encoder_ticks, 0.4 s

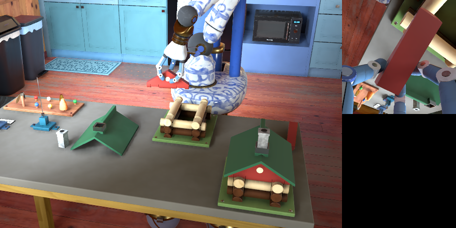R joints 80 -31 60 137 15 52 -35, 315 -88 175, 2 -28 -96, 100 7 0, 31, tips 0 -29 147, 17 12 144, -17 12 144. Torso joints 477. Base. Camera 1688 223 710, -88 -19 -44, -21 98 0
2963,1694,2728,3612,2218,2643,1646,31,0,-29,147,17,12,144,-17,12,144,477,0,0,2048

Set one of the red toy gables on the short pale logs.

2929,1613,2850,3595,2318,2706,1788,16,0,-18,143,13,8,142,-13,8,142,477,0,0,2048
